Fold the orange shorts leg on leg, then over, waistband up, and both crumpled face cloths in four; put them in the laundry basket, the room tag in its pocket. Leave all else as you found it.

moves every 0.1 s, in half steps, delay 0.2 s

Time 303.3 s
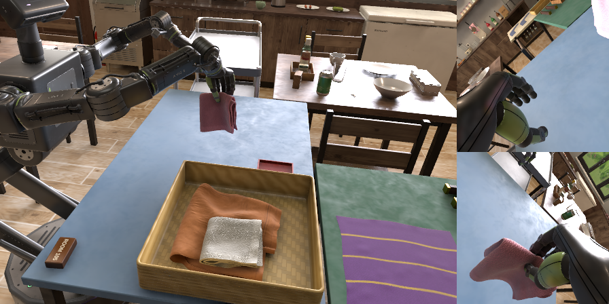C531 R496615528518598505525490596008t515539622i520562625m504562625r487558622l473559609e427590456 L469619607520598494406521527051t515486624i521421625m504420625r487419621l472417609e379607655

R506460458513528493500
R506464455513528493500
R507468453513528496500
R510472453513528496500e478484457
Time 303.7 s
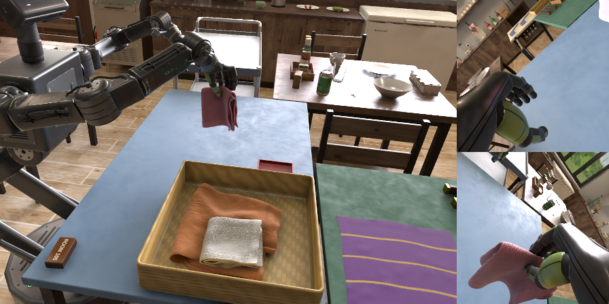C531 R498607520524597510543481588008t515539622i520562625m504562625r487558622l473559609e424588445 L469619607520598494406521527051t515486624i521421625m504420625r487419621l472417609e379607655

R509480452513528493500
R509486449513528493500
R512490446510528490500
R515492446509528489500
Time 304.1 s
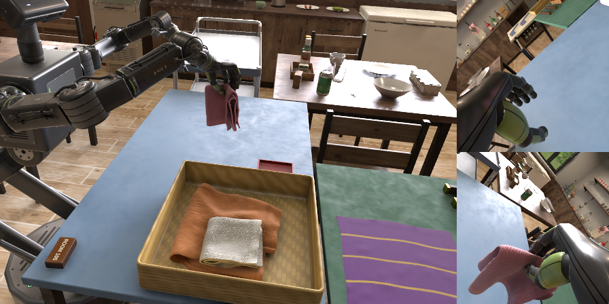C531 R501603510530595513560471575007t514540622i520562625m504562625r487558622l473559609e419586435 L469619607520598494406521527051t515486624i521421625m504420625r487419621l472417609e379607655

R517496444507528487500
R517496441506528489500
R520496438506528489500e479492473
R523494435507528487500
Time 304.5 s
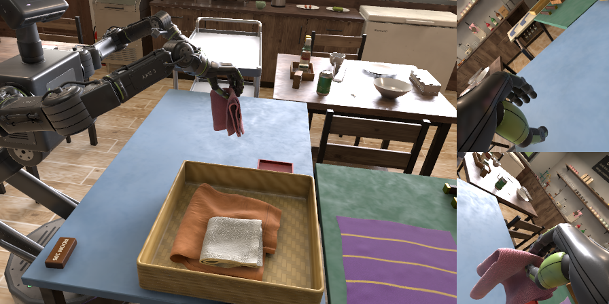C531 R505602498540591512571461559007t514540622i520561625m504562625r487558622l473559609e414585427 L469619607520598494406521527051t515486624i521421625m504420625r487419621l472417609e379607655

R525496434507528487500
R526498432507528487500
R529498432506530486500
R527498431506530486500
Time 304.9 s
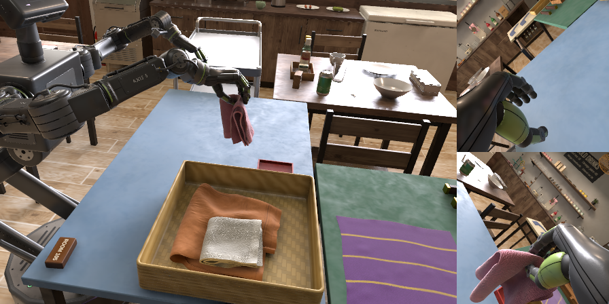C531 R511601484549587507578452541007t513540622i520561625m504562625r487558622l473559609e411585422 L469619607520598494406521527051t515486624i521421625m504420625r487419621l472417609e379607655

R526496432507528487500
R526496432507528487500e497510491
R525500434504528487500
R526504435503528489500
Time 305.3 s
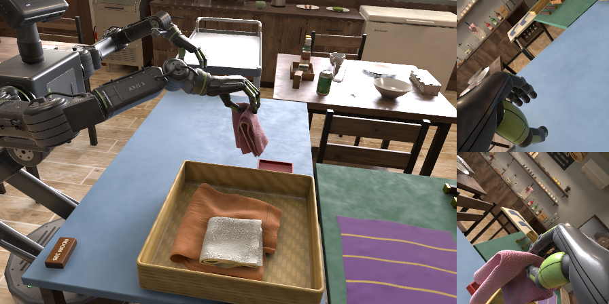C531 R518601470558581499580443522007t513540622i520561625m504563625r487558622l473559609e410588419 L469619607520598494406521527051t515486624i521421625m504420625r487419621l472417609e379607655

R526512435503528489500
R525520437500526489500
R525530434500526489500
R525536434500526489500
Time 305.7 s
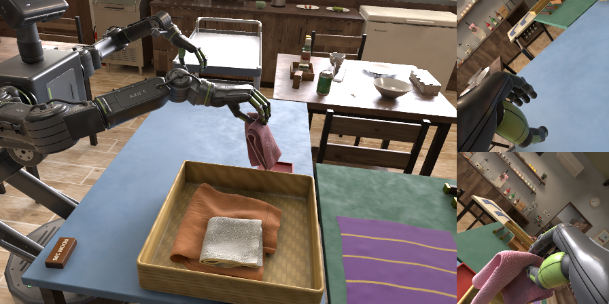C531 R524603456563577489577437504007t512540622i521561625m504563625r487558622l473559609e411593419 L469619607520598494406521527051t515486624i521421625m504420625r487419621l472417609e379607655

R523536441500524489500e507526504
R520532449499520490500i500492498
R513522465499514493500
R506514477500510497500m500495499
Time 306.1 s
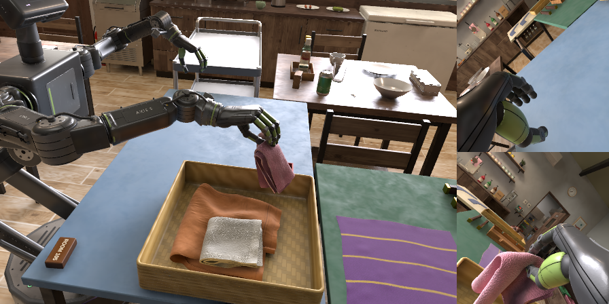C531 R530611442566571477572431491007t512540622i521561625m504563625r487558622l473559609e413599420 L469619607520598494406521527051t515486624i521421625m504420625r487419621l472417609e379607655

R502502487i500492497r500498499l500499500
Rt505512496m500494498
Ri499492497
Rr500499500
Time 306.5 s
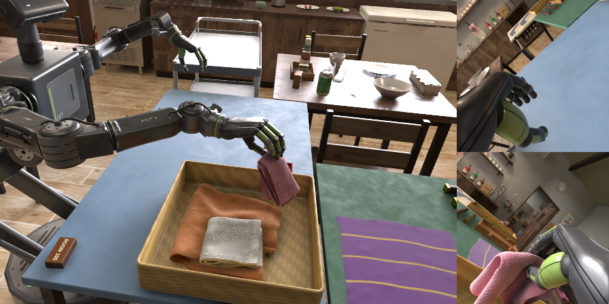C531 R532613438566570473570430487007t512539622i521560625m504562625r487558622l472559609e414601420 L469619607520598494406521527051t515486624i521421625m504420625r487419621l472417609e379607655

hold
hold
hold
hold
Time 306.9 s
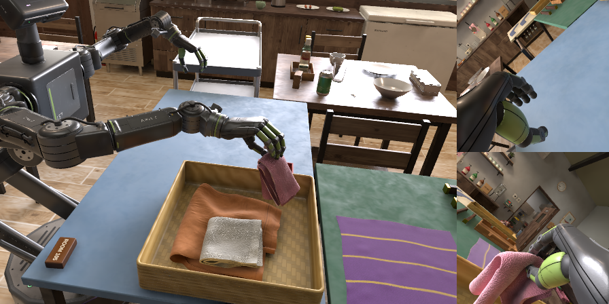C531 R532613438566570473570430487007t512539622i521560625m504562625r487557622l473558609e414601420 L469619607520598494406521527051t515486624i521421625m504420625r487419621l472417609e379607655

hold
hold
hold
hold
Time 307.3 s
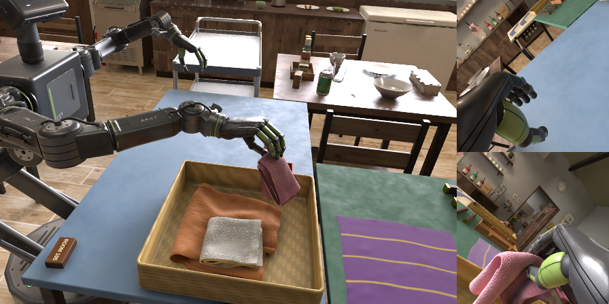C531 R532613438566570473570430487007t512539622i521560625m504562625r487557622l473558609e414601420 L469619607520598494406521527051t515486624i521421625m504420625r487419621l472417609e379607655

hold
hold
hold
hold
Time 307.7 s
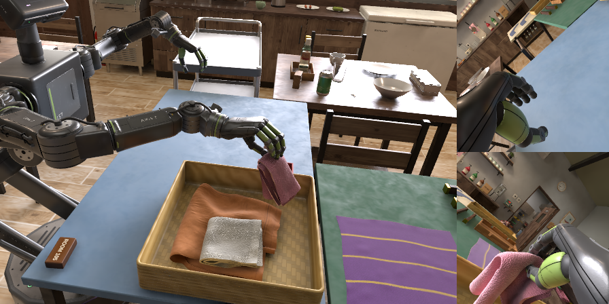C531 R532613438566570473570430487007t512539622i521560625m504562625r487557622l473558609e414601420 L469619607520598494406521527051t515486624i521421625m504420625r487419621l472417609e379607655

hold
hold
R497500497501500501500
R497500497503500506500
R496500499503500514500
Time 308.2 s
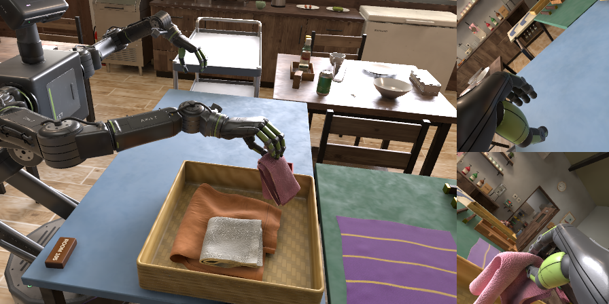C531 R531613438565571473570430487007t512539622i521560625m504562625r487557622l473558609e414601420 L469619607520598494406521527051t515486624i521421625m504420625r487419621l472417609e379607655

R497502500503500520500
R497504500504500524500
R496506499507500527500
R496506496507500530500
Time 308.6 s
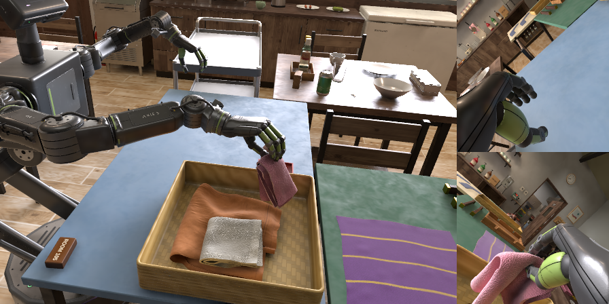C531 R531615438555579475579440486007t512539622i521560625m504562625r487557622l473558609e415597423 L469619607520598494406521527051t515486624i521421625m504420625r487419621l472417609e379607655

R496506499507500530500
R496506499507500530500
R496504499507500530500i500492498
R496504499505500528500
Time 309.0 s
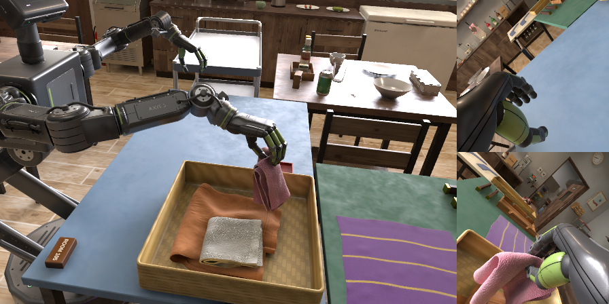C531 R530617438536591479590460483007t512538623i521559624m504561625r487557622l473558609e418594429 L469619607520598494406521527051t515486624i521421625m504420625r487419621l472417609e379607655

R496506499504500524500
R496504499504500516500t504514495m501495499r500499500l500499500
R497502497503500509500
Rt504515495
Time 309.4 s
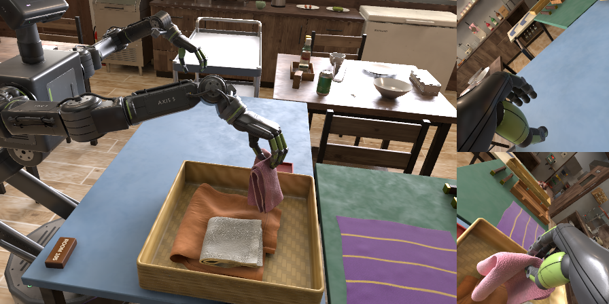C531 R529619438520596483596477482007t513538623i521559625m504561625r487557622l472558609e422593437 L469619607520598494406521527051t515486624i521421625m504420625r487419621l472417609e379607655

Ri499492498r500499500
R497498500500500500500m500495498
Rt504516494r500498500l500499500
Ri499492497m500494498
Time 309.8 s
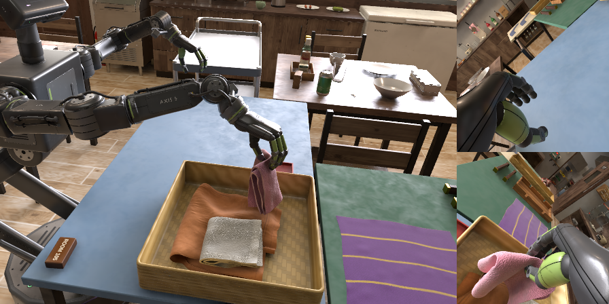C531 R529619438518597483596479482007t513537623i521558625m504561625r487556622l472557609e423592438 L469619607520598494406521527051t515486624i521421625m504420625r487419621l472417609e379607655

hold
hold
Ri500492497
hold
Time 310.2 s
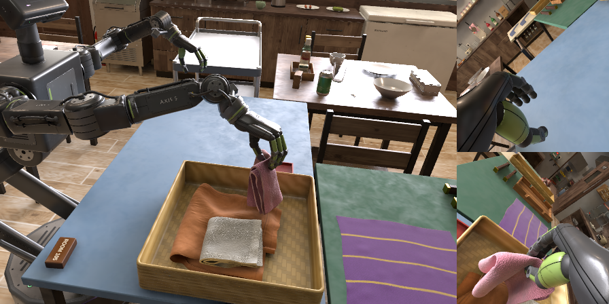C531 R529619438518597483596479482007t513537623i521558625m504560625r487555622l472556609e423592439 L469619607520598494406521527051t515486624i521421625m504420625r487419621l472417609e379607655

hold
hold
hold
hold
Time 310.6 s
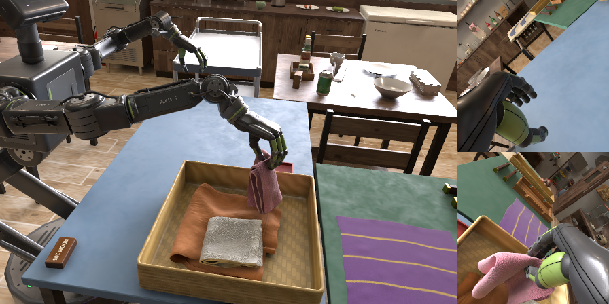C531 R529619438518597483596479482007t513537623i521558625m504560625r487555622l472556609e423592439 L469619607520598494406521527051t515486624i521421625m504420625r487419621l472417609e379607655

hold
hold
hold
R497498497500500497500
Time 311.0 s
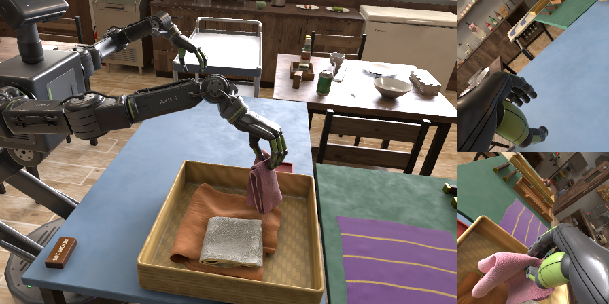C531 R529619438518597483596479482007t513537623i521558625m504560625r487555622l472556609e423592439 L469619607520598494406521527051t515486624i521421625m504420625r487419621l472417609e379607655

R497498497499500493500
R497498497497500486500
R497498497497500480500e479502459
R497500497497500475500
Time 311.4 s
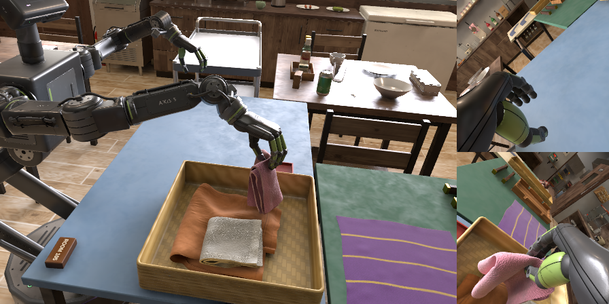C531 R529619438524595482595473483007t513538623i521558625m504560625r487555622l472556609e421593435 L469619607520598494406521527051t515486624i521421625m504420625r487419621l472417609e379607655

R496500499497500469500
R494504500497498469500
R494506497497498469500
R494506497497498469500
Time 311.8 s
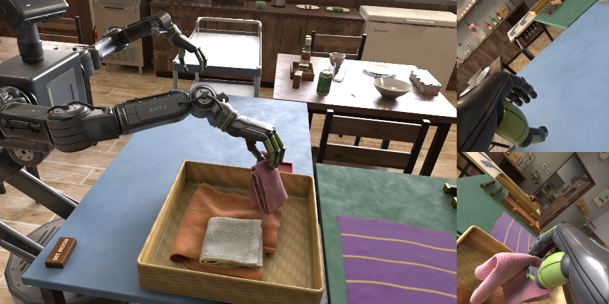C531 R529620438543588480587454484006t513538623i521559625m504561626r487555622l472556609e416595424 L469619607520598494406521527051t515486624i521421625m504420625r487419621l472417609e379607655

R492508500497500472500
R486514503497500477500
R479526501497500483500e480528474
R470536501497500486500e480528474
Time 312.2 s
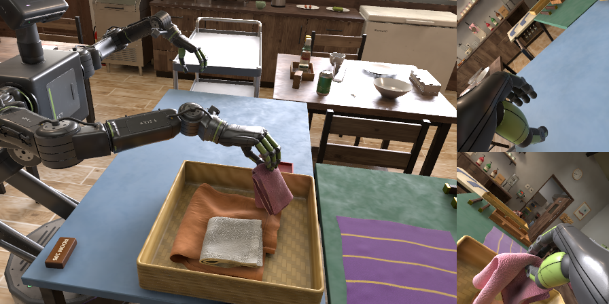C531 R528622438560577478576437486006t513539623i521559625m504561626r487555622l472556609e412602418 L469619607520598494406521527051t515486624i521421625m504420625r487419621l472417609e379607655

R463540503497500486500
R463536503499500493500
R466530503500500503500
R467528504501502510500
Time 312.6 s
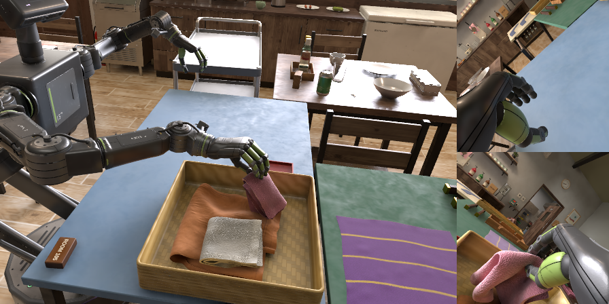C531 R522630439566571477570430487006t513539623i521559625m504561626r487555622l472556609e407608412 L469619607520598494406521527051t515486624i521421625m504420625r487419621l472417609e379607655

R466528505501502513500
R465526504501502513500
R465526501501500513500
R466526503501500516500e489490491 Le501500499
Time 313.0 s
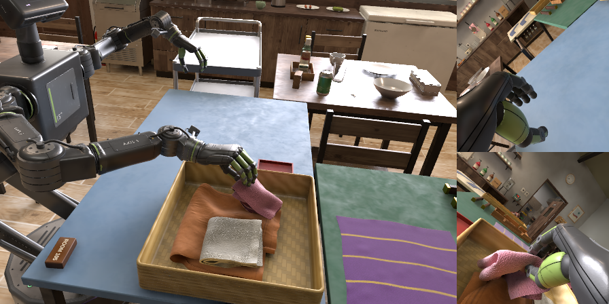C531 R515636440560576477576436486006t513539623i521559625m504561626r487555622l472556609e405609410 L469619607520598494406521527051t515486624i521421625m504420625r487419621l472417609e379607655

R467524504501502516500
R470520504501502516500
R472520503501500516500
R480512500501500510500
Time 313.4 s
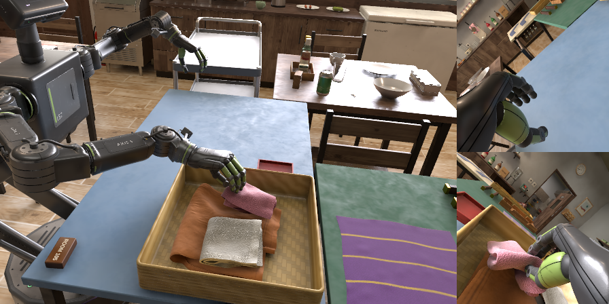C531 R508642441551583477582445485007t513538623i521559625m504561626r487555622l472556609e403608408 L469619607520598494406521527051t515486624i521421625m504420625r487419621l472417609e379607655

R489506500500502506500
R494502500
hold
hold
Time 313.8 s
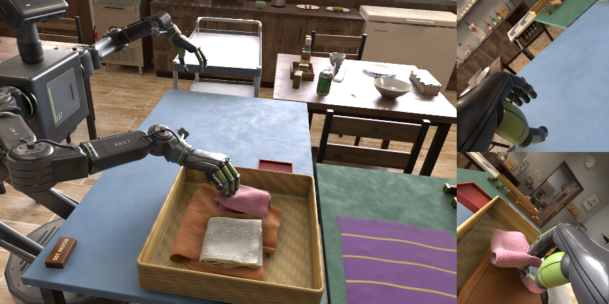C531 R505644441547585477585449484007t513538623i521559625m504560625r487555622l472556609e402607408 L469619607520598494406521527051t515486624i521421625m504420625r487419621l472417609e379607655

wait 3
R496498499501500501500
hold
R496500499500500503500
R494500500500500503500
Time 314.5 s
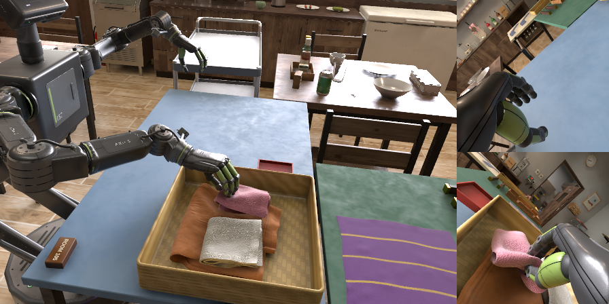C531 R504644441546586478585450484007t513538623i521559625m504560625r487555622l472556609e402607407 L469619607520598494406521527051t515486624i521421625m504420625r487419621l472417609e379607655

R492502500501500504500t503511496i499494498m500495498r500501499l500501500
R490502499501500504500t502500500i499500500m500500499r500506500l500506500
R493500499501500504500t502494501i500504500m500502500r500508500l500507500
R493498499501500504500t502491501i500507500m500505500r500509500l499509500
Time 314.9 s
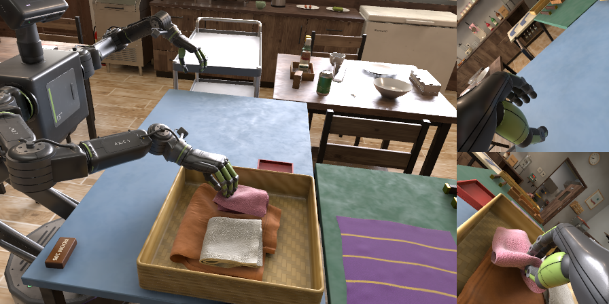C531 R503645442544587478587453484008t513537623i521559625m504561625r487557622l472558609e402607407 L469619607520598494406521527051t515486624i521421625m504420625r487419621l472417609e379607655

R492498500501500507500t502491501i500507500m500505500r500507500l500507500
R492498500501500507500t501492500i500506500m500505500r500505500l500506500
R494498500501500507500m500504500r500504500l501505500
R496498499501500510500t500496500i500504500m500505500r500505500l500506500
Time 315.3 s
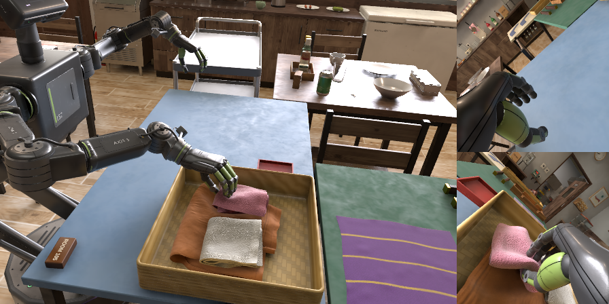C531 R502645442540589479589457483025t515527625i521567625m504566625r487566622l472568609e401606407 L469619607520598494406521527051t515486624i521421625m504420625r487419621l472417609e379607655

R497496500501500510500t500497500r500505500
R497496500501500510500t500495500i500505500m500505500r500506500l500506500
R496496499504500510500i500504500
R496496499504500510500t500495500i500505500m500505500r500505500l500505500
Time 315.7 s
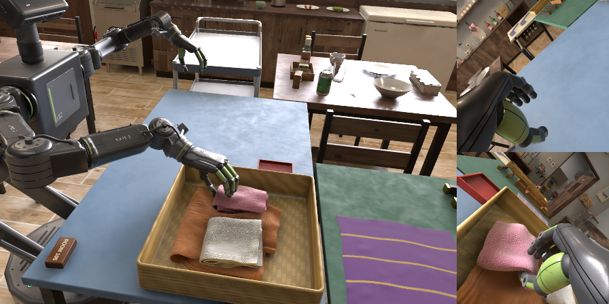C531 R501645442533592479592463483035t515522624i521571625m504572625r487572622l472574609e402605408 L469619607520598494406521527051t515486624i521421625m504420625r487419621l472417609e379607655

R496496499501500510500t500496500i500504500m500504500
R496496501501500510500t500495500i500505500m500505500r501505500l500505500
R496494501501500510500t500496500i500504500m500504500e501484504
R496494499501500510500t500495500i500505500m500505500r500505500l500505500
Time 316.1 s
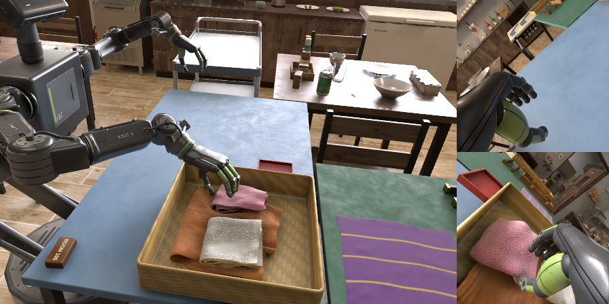C531 R500645442526595481594471482046t515517624i521577625m504577625r487578622l472580609e403603409 L469619607520598494406521527051t515486624i521421625m504420625r487419621l472417609e379607655

R494494497501500510500t500496500i500504500m500504500r500504500l500504500
R493490499504500510500t500495500i500504500m500504500r500505500l500504500
R493472499506500511500i500503500
R493450496507498513500t500497500i500503500m500503500r500503500l500502500
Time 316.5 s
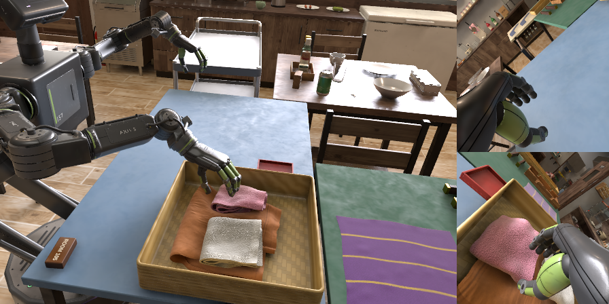C531 R499644442519597483596478482056t515511624i521582625m504583625r488583622l472586609e404600410 L469619607520598494406521527051t515486624i521421625m504420625r487419621l472417609e379608655

R490430496508498514500t500498500
R487424496508500514500t500498500i500502500m500502500r500502500l500502500
R483422494510500510500e496462504
R479430493510500507500t500498500i500502500m500502500r500502500
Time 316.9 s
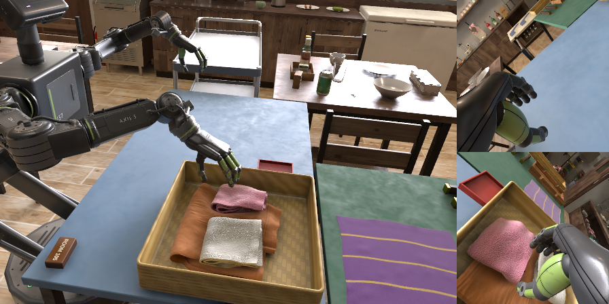C531 R497631442509599488598489482062t515508624i521585625m504585625r488586622l472588609e404595411 L469619607520598494406521527051t515486624i521421625m504420625r487419621l472417609e379608655

R476432490510500507500l501501500
R473436490510500507500t500498500m500502500
R472438491508498506500i500501500
R475450491507498504500
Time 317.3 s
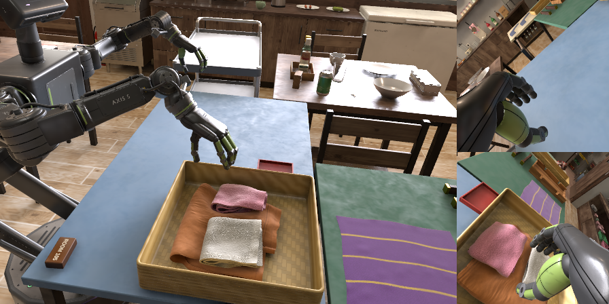C531 R492617440503600496598496481066t515506624i521587625m504587625r488588622l473589609e402589411 L469619607520598494406521527051t515486624i521421625m504420625r487419621l472417609e379607655

R482466493506500503500
R487478496
R493488499501500501500
R496496499
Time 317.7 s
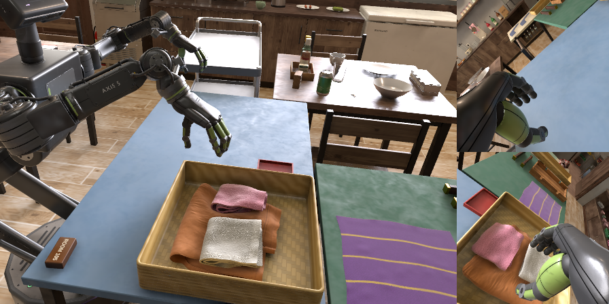C531 R489609439501600500598499482067t515506624i521588625m504588625r488588622l473589609e400586410 L469619607520598494406521527051t515486624i521421625m504420625r487419621l472417609e379607655

hold
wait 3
R499500499
hold
hold
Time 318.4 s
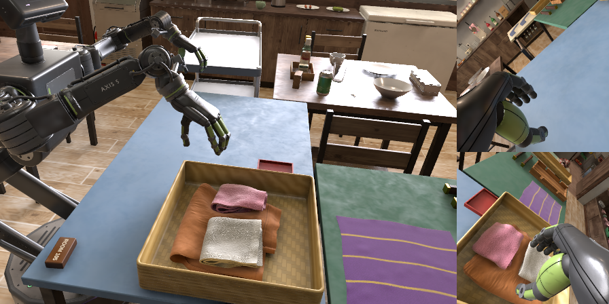C531 R488609439500600500598500482067t515506624i521588625m504588625r488588622l473589609e400586410 L469619607520598494406521527051t515486624i521421625m504420625r487419621l472417609e379607655

hold
R497498500
R496498501 B501499500
R491498503 B503498501
R489498506 B505497501
R487500507 B507495501
